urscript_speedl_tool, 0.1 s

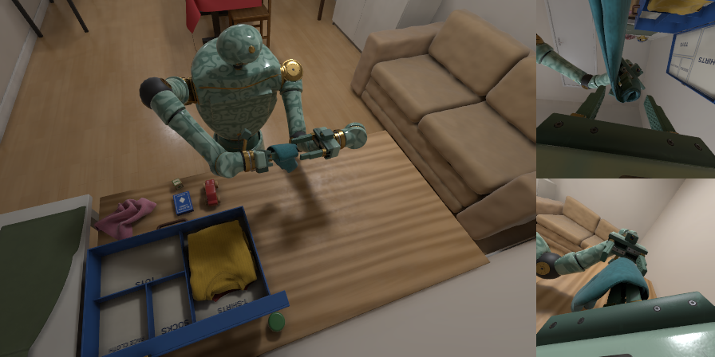R 88 617 501, 95 8 30, 26 -72 -65, 4. L 125 615 519, -95 0 -31, 30 -13 -94, 68. Base. Camera 1677, 3 84 54, 100 -4 0

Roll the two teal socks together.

speedl(in_tool([0.000, 0.000, 0.000, 0.00, 0.00, 0.00]), a=5) # right
rq_move(255) # right
speedl(in_tool([0.000, 0.001, 0.090, 0.00, -0.01, 0.09]), a=5) # left
rq_move(104) # left
set_base([0.000, 0.000, 0.00])
